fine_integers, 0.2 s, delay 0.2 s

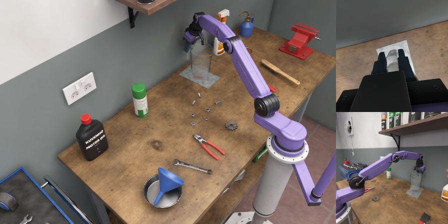R 355 -634 147, 21 -24 -95, -75 -66 0, 26. Camera 494 779 1101, -1 -70 -71, -100 4 -3
35469,-63427,14729,27102,-12300,4392,2576

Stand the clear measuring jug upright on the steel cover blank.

35463,-63489,14368,27105,-12318,4340,1568
